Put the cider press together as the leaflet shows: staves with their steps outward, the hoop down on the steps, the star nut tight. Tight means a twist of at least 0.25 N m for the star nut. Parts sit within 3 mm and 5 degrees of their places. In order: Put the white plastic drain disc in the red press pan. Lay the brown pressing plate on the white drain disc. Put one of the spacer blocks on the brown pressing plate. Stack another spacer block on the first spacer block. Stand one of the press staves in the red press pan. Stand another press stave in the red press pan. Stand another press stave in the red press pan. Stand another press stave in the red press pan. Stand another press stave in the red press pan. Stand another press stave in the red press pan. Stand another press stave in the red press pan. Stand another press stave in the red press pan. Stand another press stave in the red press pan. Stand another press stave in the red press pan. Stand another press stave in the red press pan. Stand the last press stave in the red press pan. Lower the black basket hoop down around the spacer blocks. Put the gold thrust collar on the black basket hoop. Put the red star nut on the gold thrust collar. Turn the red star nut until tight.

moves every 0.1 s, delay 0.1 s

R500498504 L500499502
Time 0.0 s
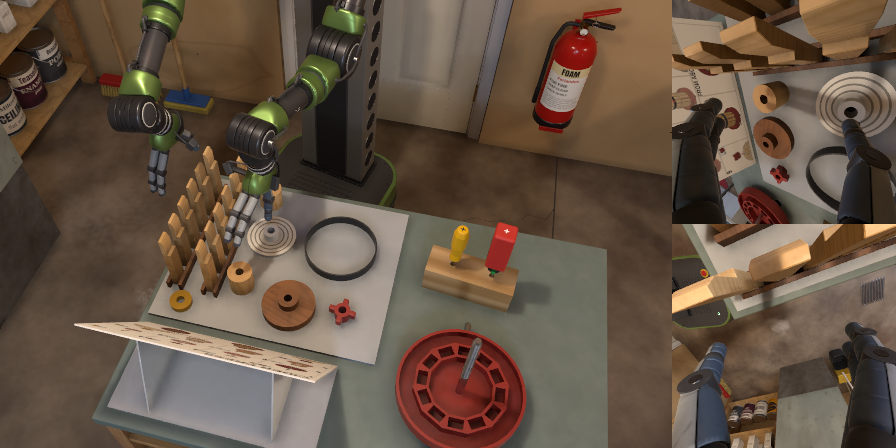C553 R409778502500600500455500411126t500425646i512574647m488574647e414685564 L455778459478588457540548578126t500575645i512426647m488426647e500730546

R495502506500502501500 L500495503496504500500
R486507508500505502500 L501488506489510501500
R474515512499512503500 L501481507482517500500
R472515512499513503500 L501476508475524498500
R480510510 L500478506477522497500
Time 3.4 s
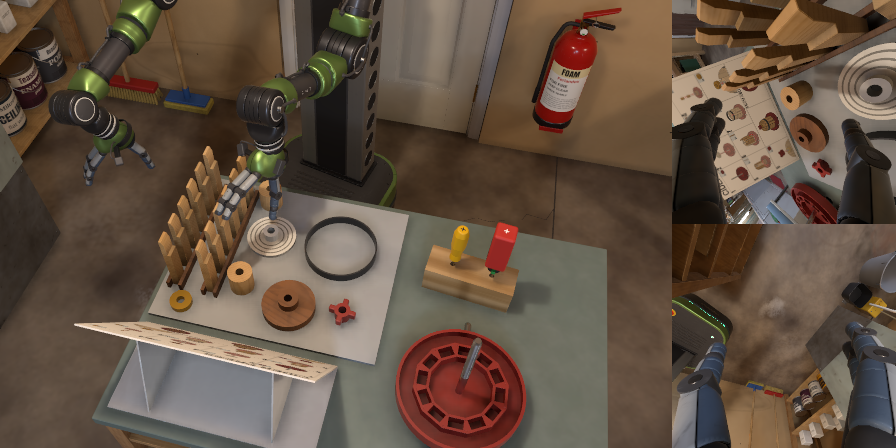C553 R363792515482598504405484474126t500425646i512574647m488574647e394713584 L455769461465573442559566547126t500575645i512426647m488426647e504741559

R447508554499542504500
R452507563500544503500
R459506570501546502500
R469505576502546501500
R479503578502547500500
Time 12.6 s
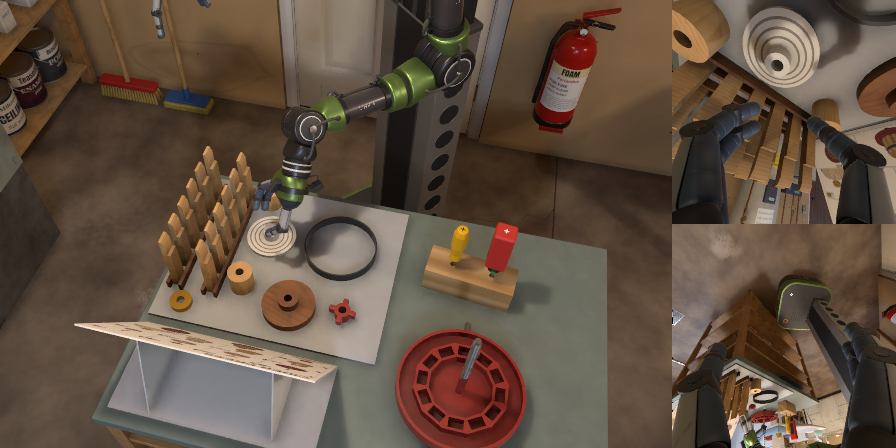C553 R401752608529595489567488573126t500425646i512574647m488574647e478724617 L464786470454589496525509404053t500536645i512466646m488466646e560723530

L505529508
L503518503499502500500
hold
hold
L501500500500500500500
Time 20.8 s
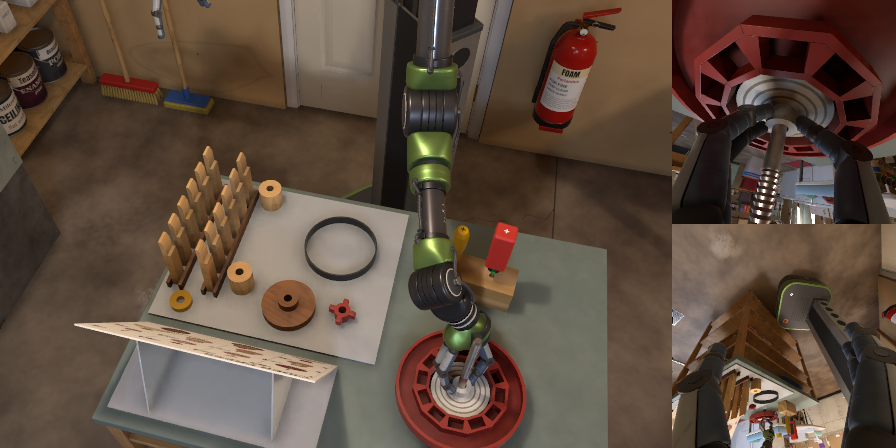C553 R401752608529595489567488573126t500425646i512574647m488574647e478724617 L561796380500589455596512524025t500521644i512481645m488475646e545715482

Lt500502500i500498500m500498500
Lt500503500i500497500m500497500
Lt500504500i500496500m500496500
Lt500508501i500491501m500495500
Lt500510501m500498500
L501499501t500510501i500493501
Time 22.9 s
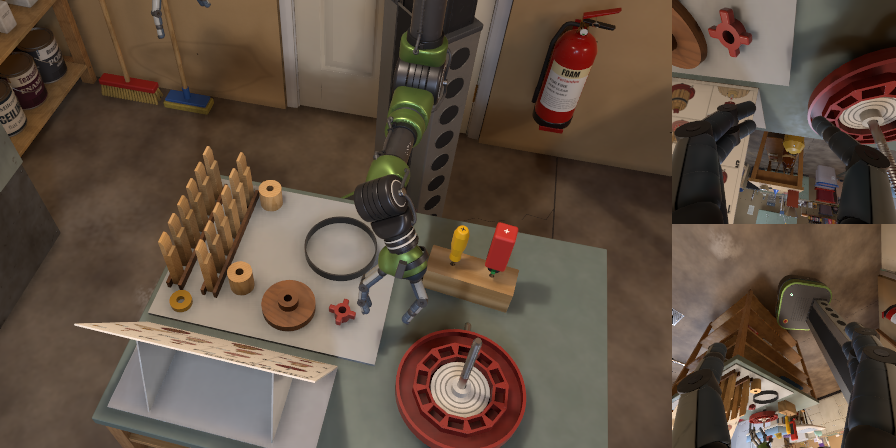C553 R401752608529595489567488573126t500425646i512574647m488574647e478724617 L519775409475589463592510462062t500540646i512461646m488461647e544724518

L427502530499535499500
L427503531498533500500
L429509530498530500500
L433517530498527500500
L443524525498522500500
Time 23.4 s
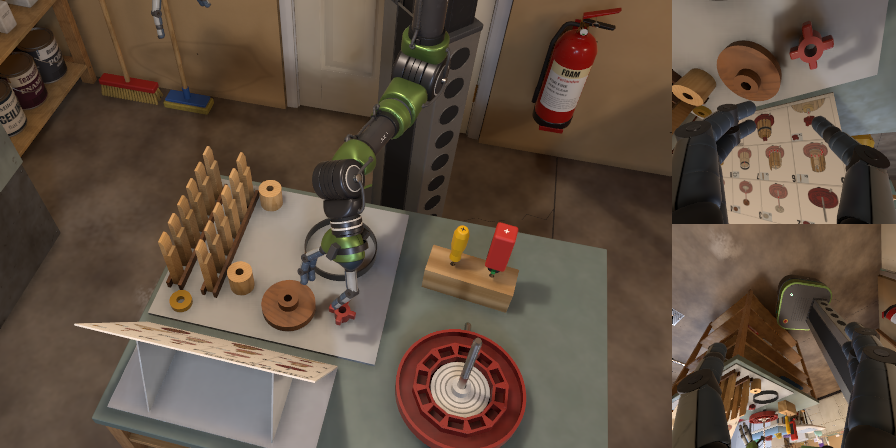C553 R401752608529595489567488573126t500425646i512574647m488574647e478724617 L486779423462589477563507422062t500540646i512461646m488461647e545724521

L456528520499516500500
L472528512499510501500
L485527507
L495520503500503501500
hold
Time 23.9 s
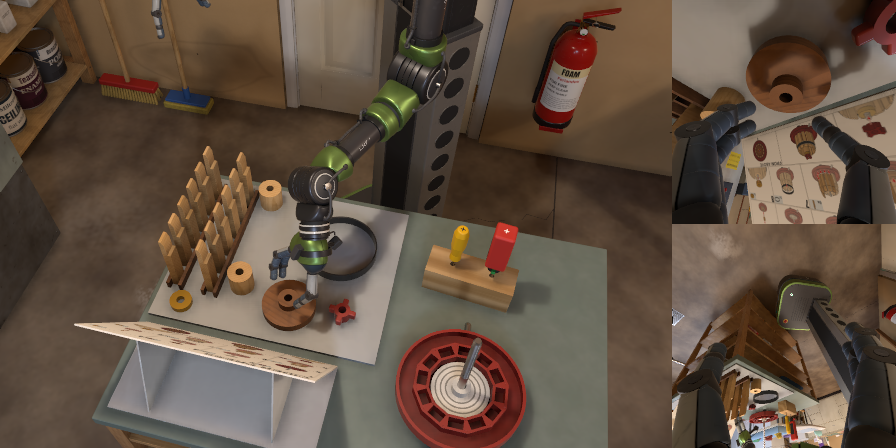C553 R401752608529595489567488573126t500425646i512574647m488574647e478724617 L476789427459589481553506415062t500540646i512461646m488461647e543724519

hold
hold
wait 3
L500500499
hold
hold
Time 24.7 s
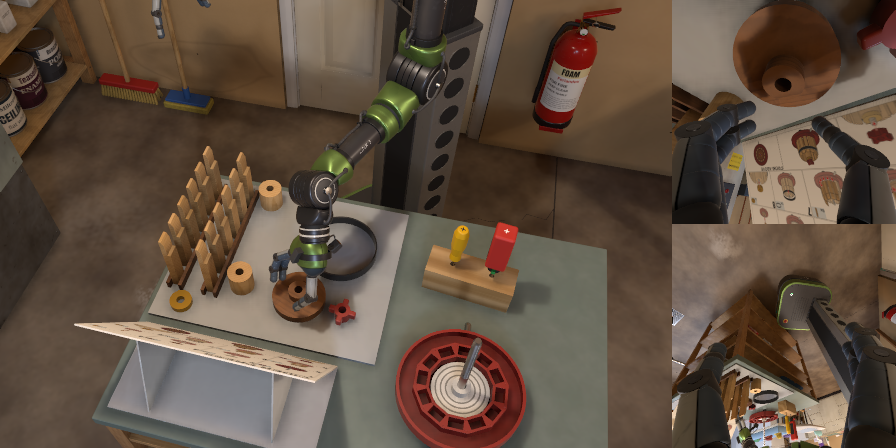C553 R401752608529595489567488573126t500425646i512574647m488574647e478724617 L476790427459589481552507415062t500540646i512461646m488461647e543724518

hold
L507495506499500501500
L512491511
L516490516
L516492515500499500500
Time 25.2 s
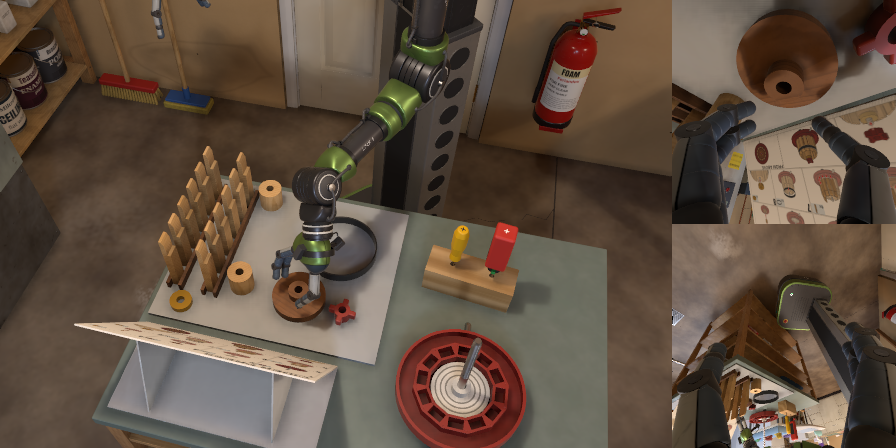C553 R401752608529595489567488573126t500425646i512574647m488574647e478724617 L478788430458589481552506415062t500540646i512461646m488461647e546724522

L512501512
L507508506
L503509502
L501506500
hold
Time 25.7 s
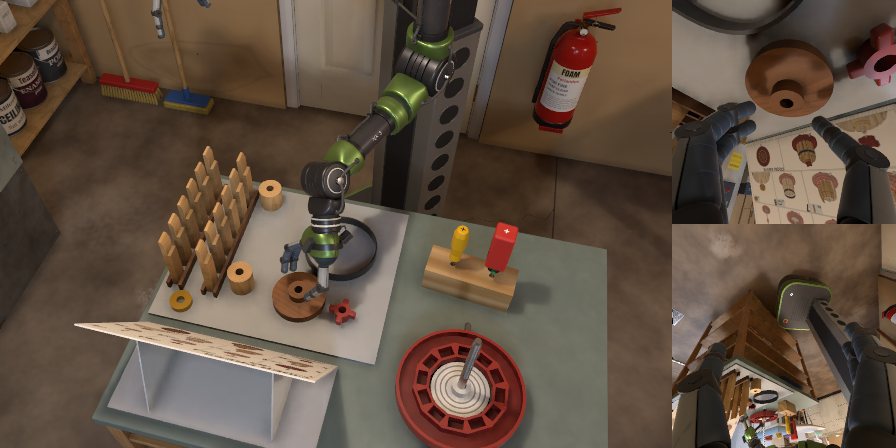C553 R401752608529595489567488573126t500425646i512574647m488574647e478724617 L481790432458589481553506416062t500540646i512461646m488461647e548724525

hold
hold
L501506501500500499500
L501513500
L500518500
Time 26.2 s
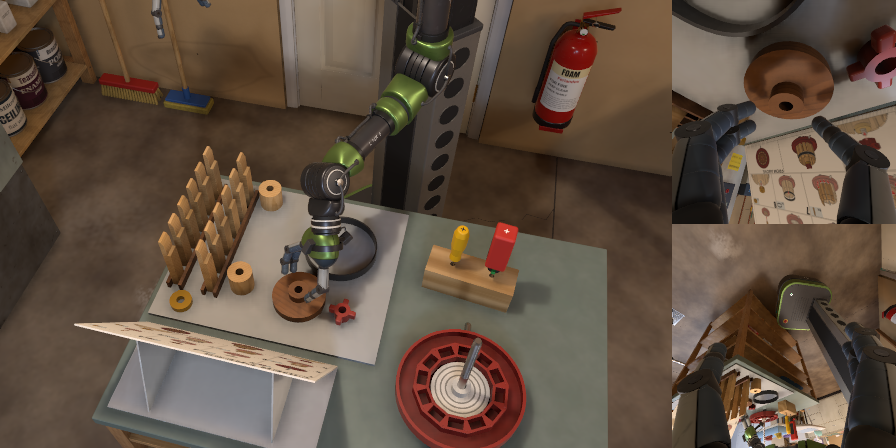C553 R401752608529595489567488573126t500425646i512574647m488574647e478724617 L481792432459589481553506416062t500540646i512461646m488461647e548724524

L500519500500501500500t500496500i500504500m500504500
L501515501t500488500i500512500m500512500
L502511501t500488500i500512500m500512500
Lt500488500i500512500m500512500
Lt500492500i500508500m500508500
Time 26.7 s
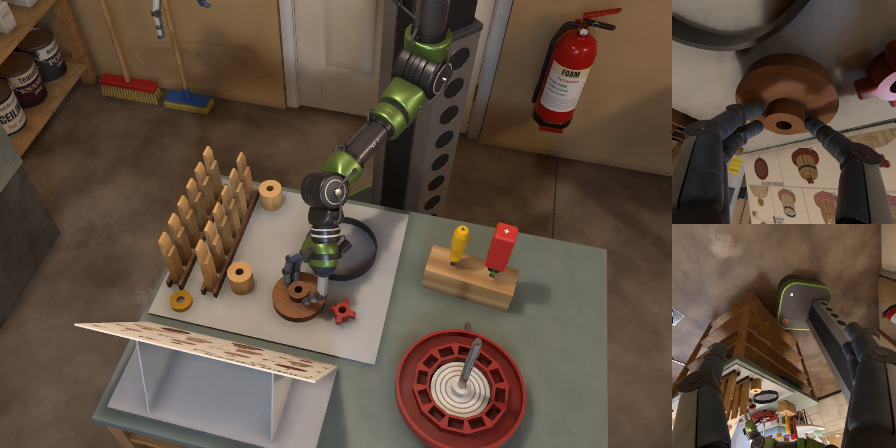C553 R401752609529595489567488573126t500425646i512574647m488574647e478724617 L481798432459589481552506415039t500528646i512471647m488473647e547724523

Lt500494498i500506499m500504499
Lt500485495i500511497m500510497
Lt500477490i500516495m500517494
hold
Lt500477491i500517496m500519494
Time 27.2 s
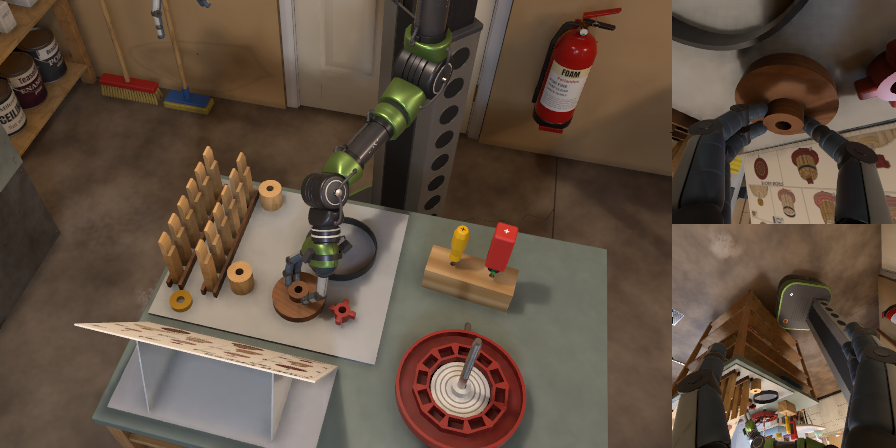C553 R401752608529595489567488573126t500425646i512574647m488574647e478724617 L481798432459589481553507415034t500526644i512474645m488474646e547724523

hold
L502495501
L502483500500499499500
L506466497500497499500
L513449491500493499500t500484496i500514497m500514496
L525439484500489499500t500486496i500513497m500513496
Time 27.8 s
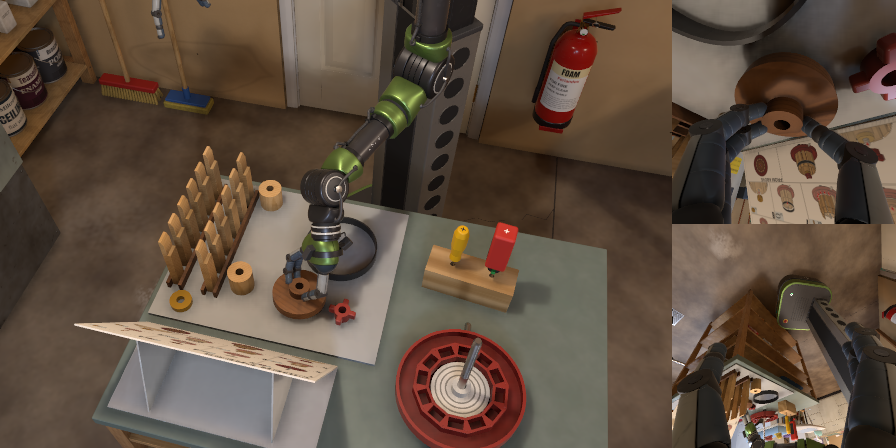C553 R401752608529595489567488573126t500425646i512574647m488574647e478724617 L482791432460590481554506416033t500525644i512474646m488475646e548724524

L535436477500484499500t500483495i500515496m500515495
L544437471500480498500t500480493i500516495m500516494
L549441467500476498500t500478492i500518494m500518494
L552444464500473497500
L555448463501471498500
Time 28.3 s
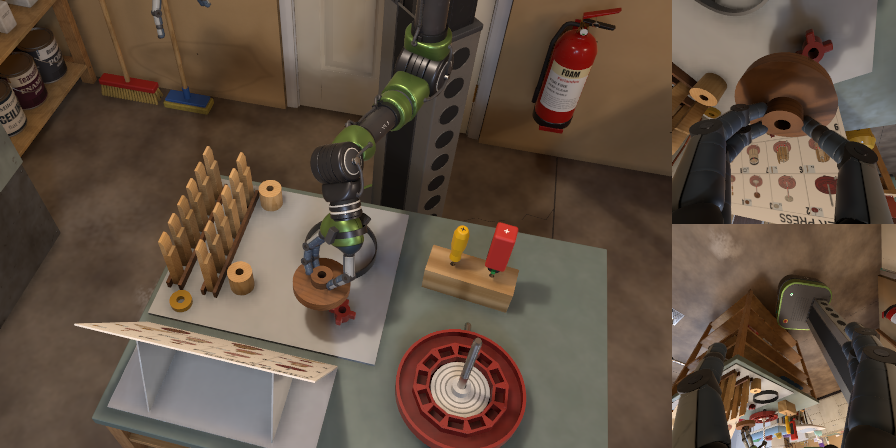C553 R401752608529595489567488573126t500425646i512574647m488574647e478724617 L498766421468590471574505433033t500525644i512474646m488475646e546724522

L557450462500470498500
L559453461500469499500
L560456461499468499500
L561459460499468500500
L563463459499468500500
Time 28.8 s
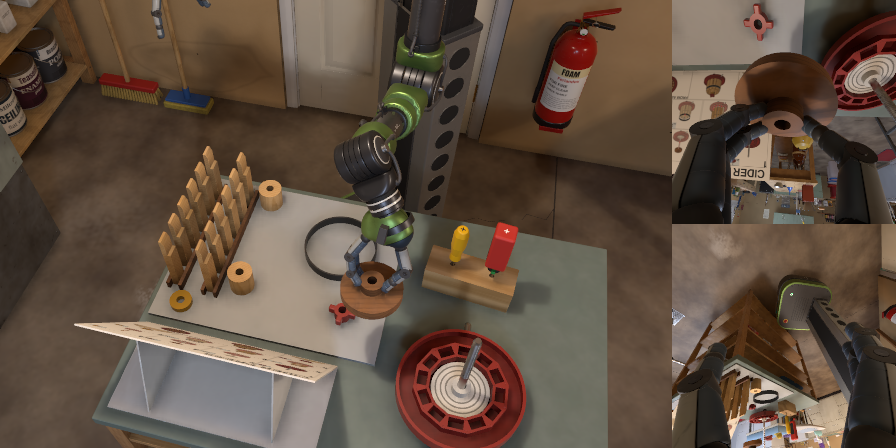C553 R401752608529595489567488573126t500425646i512574647m488574647e478724617 L522746404485591461596504471033t500525644i512474646m488475646e541723506

L565466458498470501500
L566473458498472501500
L565481458498475501500
L558490463499480501500
L548497469499485501500
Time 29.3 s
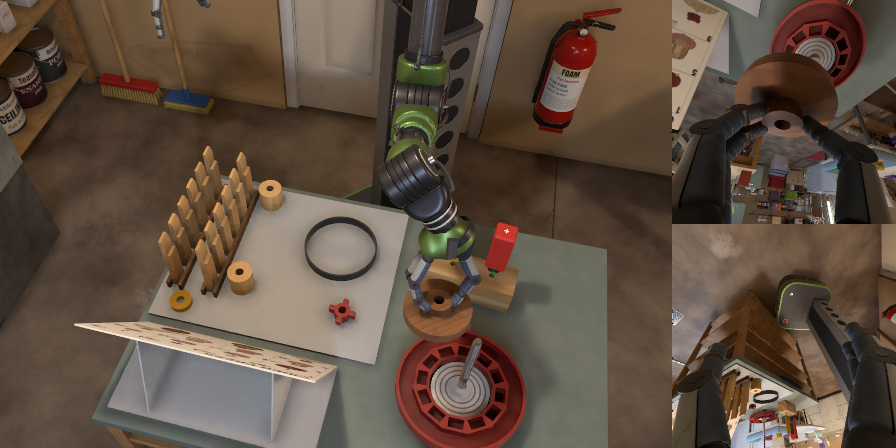C553 R401752608529595489567488573126t500425646i512574647m488574647e478724617 L550735386500590456599506512033t500525644i512474646m488475646e542717486

L534504479499490500500
L520510489
L509511496
L503507500499499500500
L501502501
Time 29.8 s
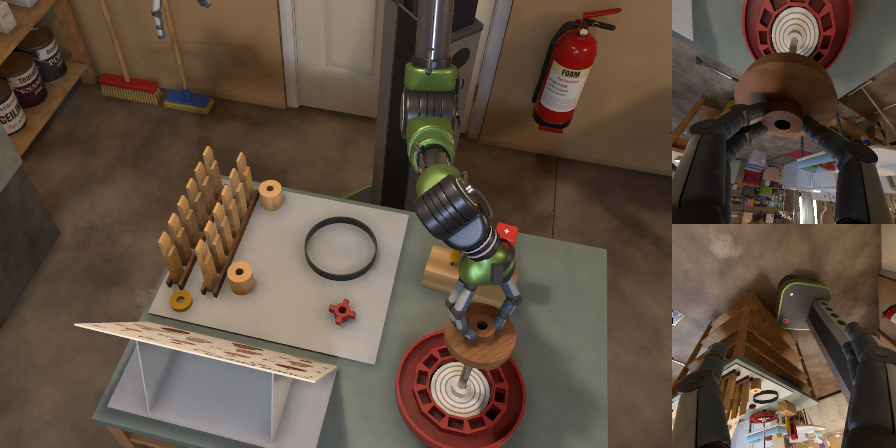C553 R401752608529595489567488573126t500425646i512574647m488574647e478724617 L561738378505590456597506523033t500525644i512474646m488475646e544715481

hold
hold
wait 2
L500498503
hold
hold
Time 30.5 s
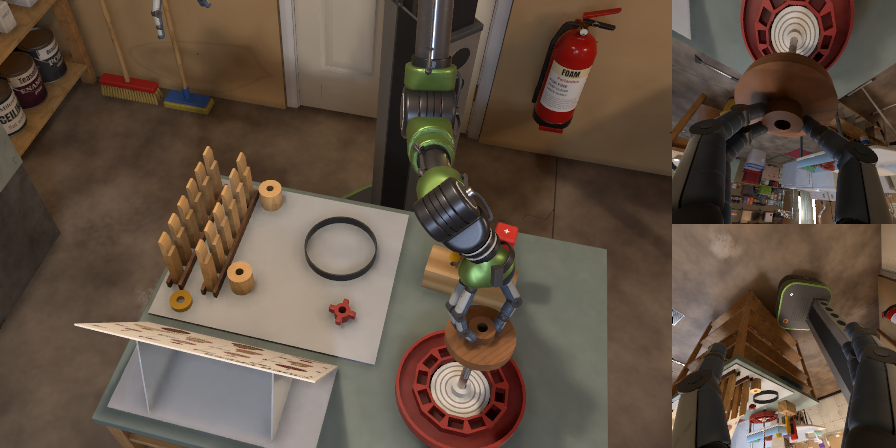C553 R401752608529595489567488573126t500425646i512574647m488574647e478724617 L561739378505589455597506523033t500525644i512474646m488475646e544715481

hold
hold
L501498500504500502500
L502498498508500503500
L502499498508500503500
L502501499
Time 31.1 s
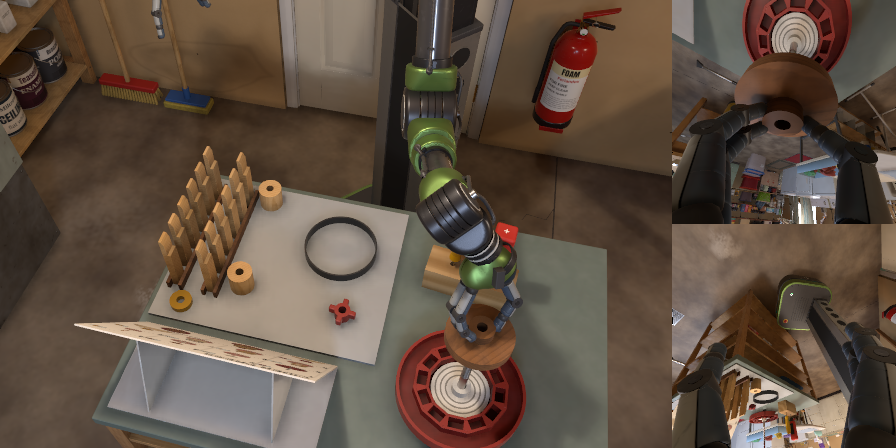C553 R401752608529595489567488573126t500425646i512574647m488574647e478724617 L561738378503592461597507524033t500525644i512474646m488475646e545713477

L501505501
L501506502
L500510502
L500514502
L500519501
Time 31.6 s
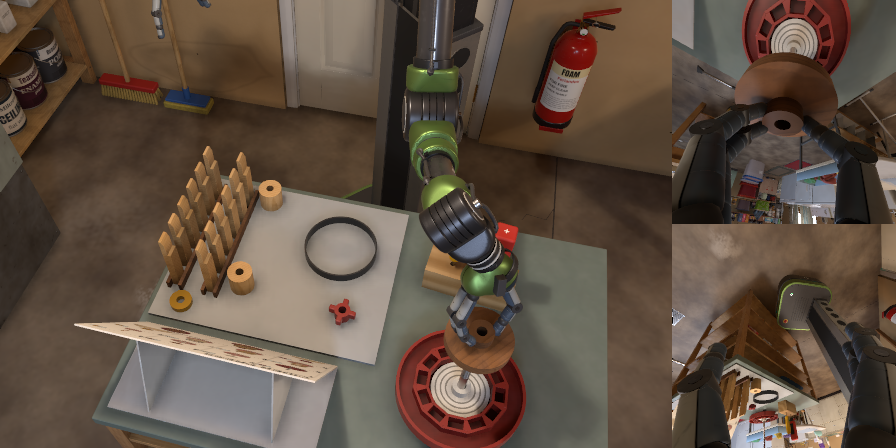C553 R401752608529595489567488573126t500425646i512574647m488574647e478724617 L561742378502593463597507524033t500525644i512474646m488475646e545713477

L501525501499500500500
L501535502498500499500
L501544503497500499500
L500551503497500499500
L500554503497500499500
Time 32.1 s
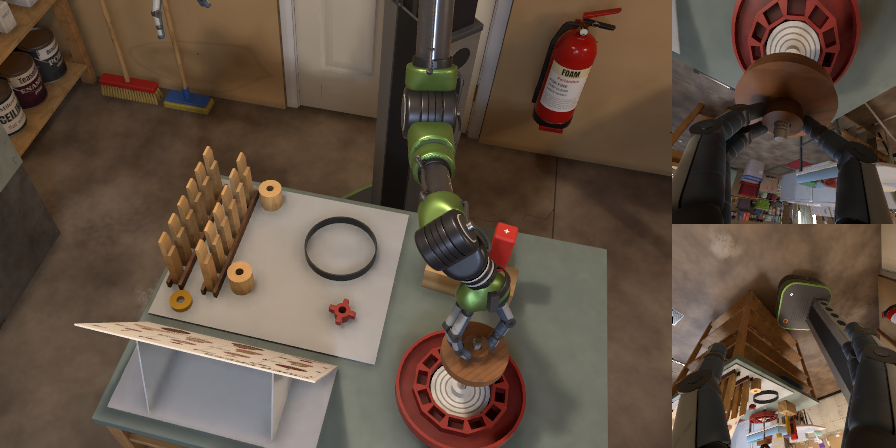C553 R401752608529595489567488573126t500425646i512574647m488574647e478724617 L561758378503592460597507524033t500525644i512474646m488475646e545715482

L500555503497500500500t500479493
L500554502498500500500
L500546502
L500537502
L500525501
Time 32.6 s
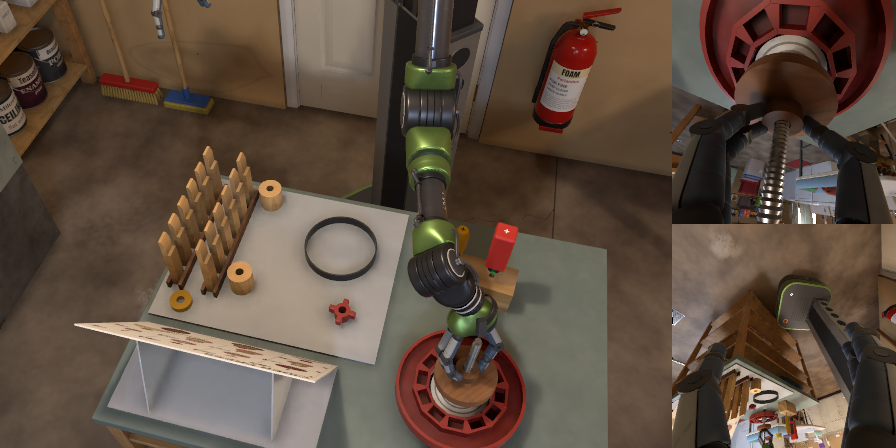C553 R401752608529595489567488573126t500425646i512574647m488574647e478724617 L561781378503591459597507524033t500525644i512474646m488475646e545716483

L500517501
L501510501
L501506502t500484495i500514496m500514496
Lt500495499i500505499m500505499
Lt500501500i500499500m500499500
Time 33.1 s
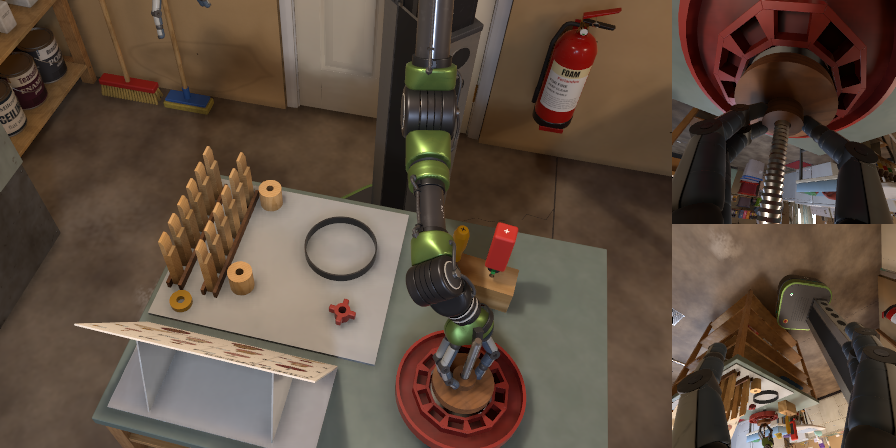C553 R401752608529595489567488573126t500425646i512574647m488574647e478724617 L561786378503591458597507524034t500526645i512474646m488475646e545715482

Lt500502500i500498500m500498500
L500499501t500503500i500497500m500497500
Lt500504500i500496500m500496500
Lt500507500i500493500m500492500
Lm500494500
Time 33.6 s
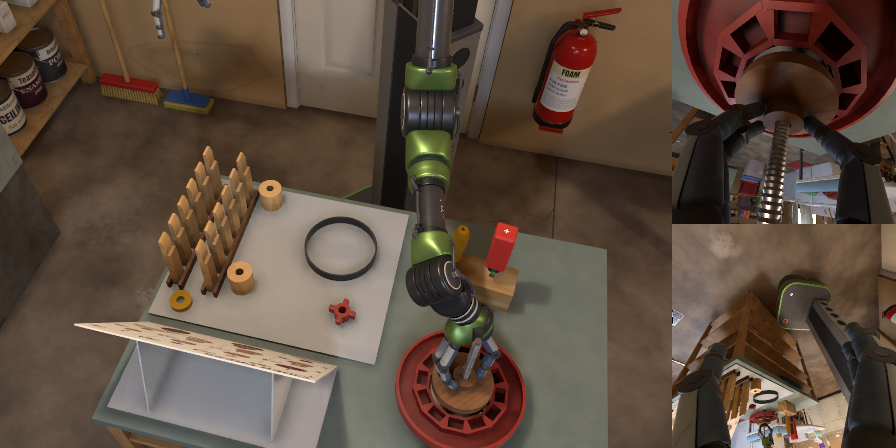C553 R401752608529595489567488573126t500425646i512574647m488574647e478724617 L561786378503591458597507524044t500531645i512469646m488470646e545715481

hold
L501497502t500503500i500497500m500497500
L500489506m500497500
L500478511t500502500
L498467517500501500500
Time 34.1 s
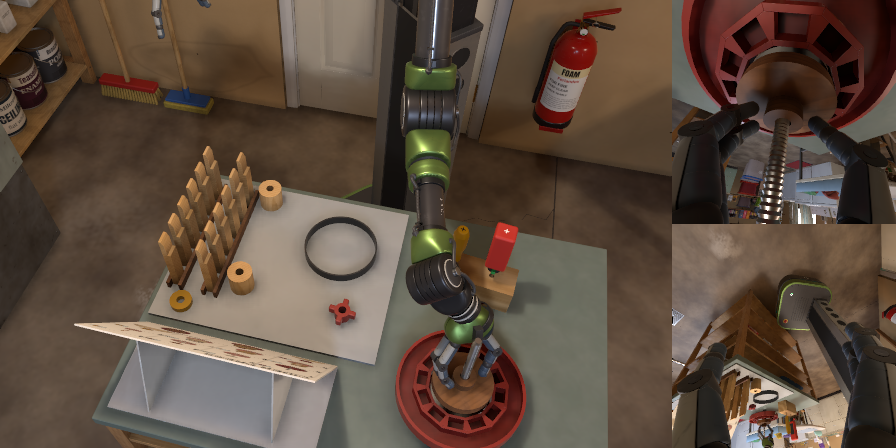C553 R401752608529595489567488573126t500425646i512574647m488574647e478724617 L561783379503591458597507524055t500536645i512465646m488464646e545716484

L496461522500502500500t500504500i500496500m500497500
L489461529500505500500t500509500i500491500m500492500
L481465535501509501500
L469472543501514501500
L460478549502519501500t500502501i500498500
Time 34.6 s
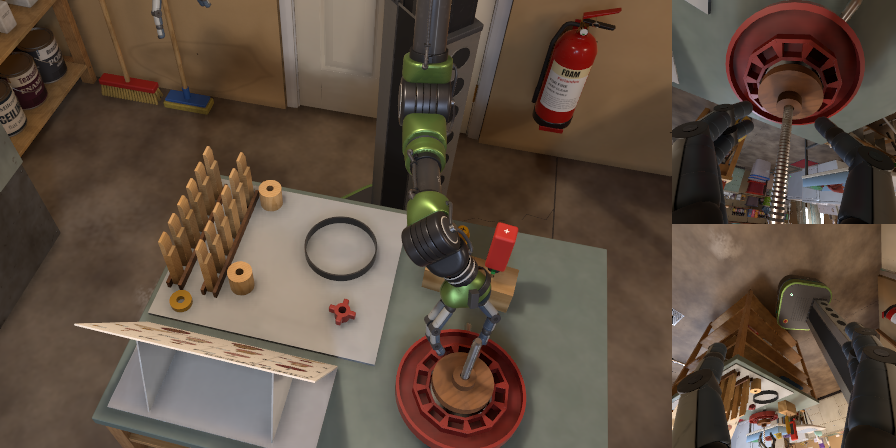C553 R401752608529595489567488573126t500425646i512574647m488574647e478724617 L553767393498591459599508512071t500545645i512456646m488457646e544721498

L453485555502523500500
L449490557502526500500
L448496557502528500500
L447500556502530500500
L448504556502532500500
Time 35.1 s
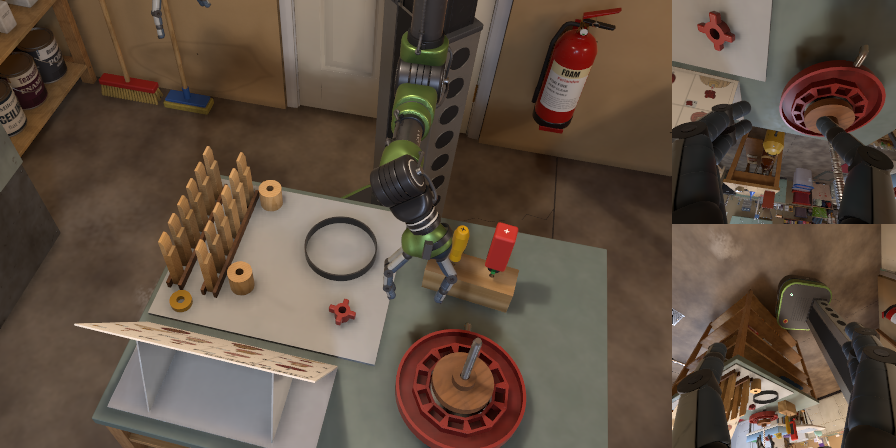C553 R401752608529595489567488573126t500425646i512574647m488574647e478724617 L533764415485592464597507478072t500545646i512456646m488456646e545724521

L448507555502533500500
L449509554502534500500
L449510553502535501500
L449510553501536501500
L450509553501537502500
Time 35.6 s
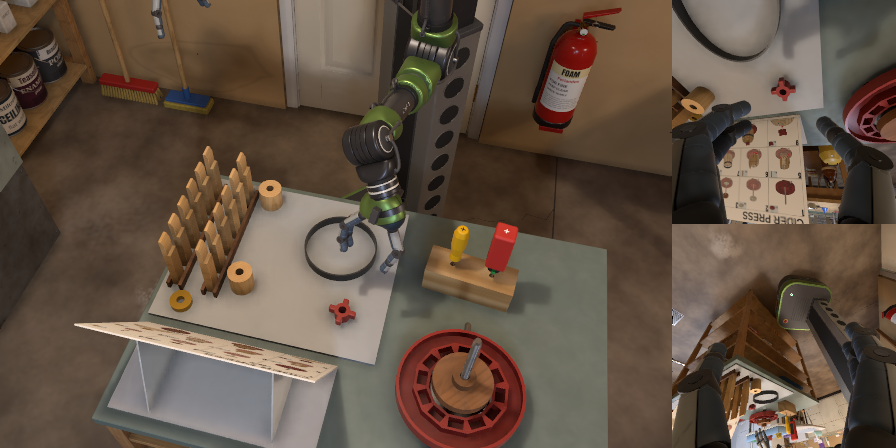C553 R401752608529595489567488573126t500425646i512574647m488574647e478724617 L511767438472593477576507435072t500545646i512456646m488456646e554723537

L451508554500537502500
L452506554500536503500
L452504555500536503500
L452502556500535504500
L453502557500534504500
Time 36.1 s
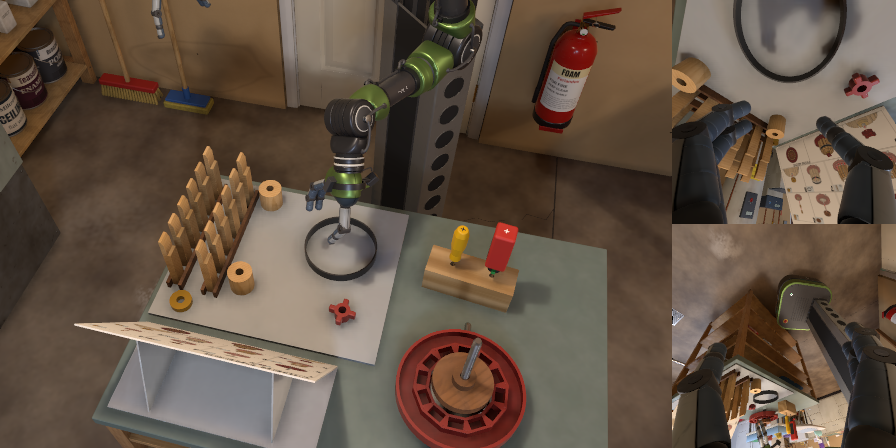C553 R401752608529595489567488573126t500425646i512574647m488574647e478724617 L490769461462592495532508406072t500545646i512456646m488456646e565720542

L454503558500533504500
L456507558500531505500
L457511559500529505500
L460519557500526505500
L463525554500523504500
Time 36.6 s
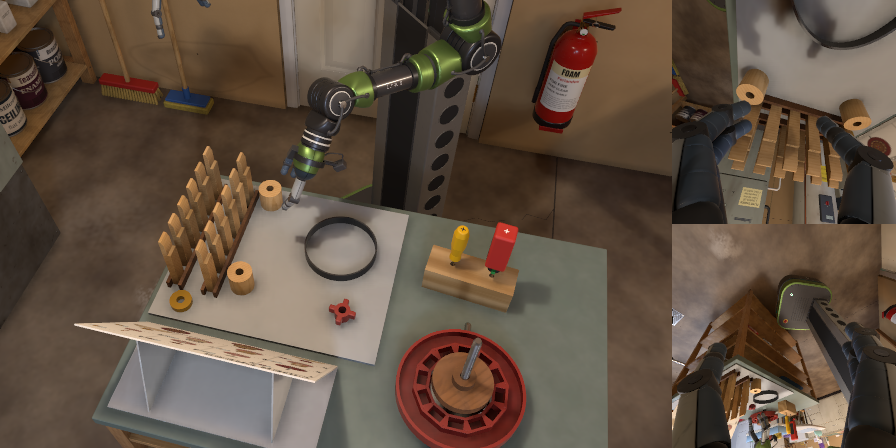C553 R401752608529595489567488573126t500425646i512574647m488574647e478724617 L471772486459591511489507401072t500545646i512456646m488456646e573719536

L470529545500518503500
L478530534500514502500
L487528521500509502500
L494525511
L498517505
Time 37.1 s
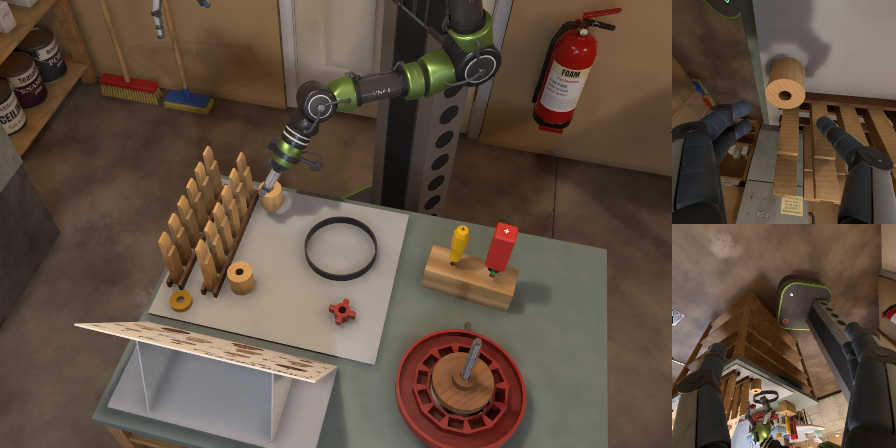C553 R401752608529595489567488573126t500425646i512574647m488574647e478724617 L462784499460590519470506405072t500545646i512456646m488456646e572720529

L500509502
hold
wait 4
L502500499
hold
hold
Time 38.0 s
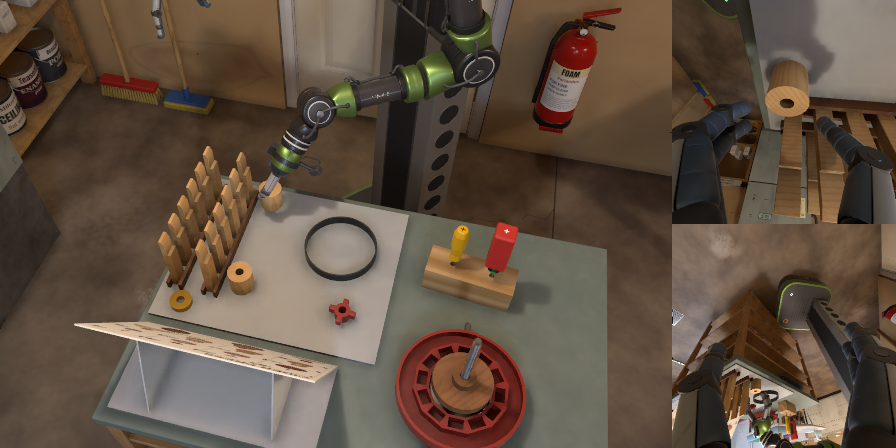C553 R401752608529595489567488573126t500425646i512574647m488574647e478724617 L462787499459589519469506405072t500545646i512456646m488456646e571720529

hold
L501505500
L502512500
L502518500
L502521500500500501500
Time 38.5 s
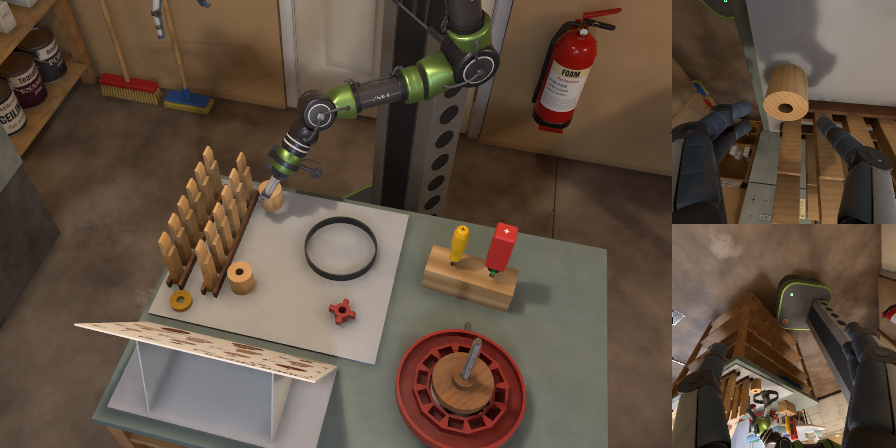C553 R401752608529595489567488573126t500425646i512574647m488574647e478724617 L462791499459589519469506405072t500545646i512456646m488456646e571720529

L501520500
L501517500t500496499i500504500m500504500
L502512500t500489499i500512500m500512500
L502507500t500488500i500512500m500512500
Lt500488500i500512500m500512500
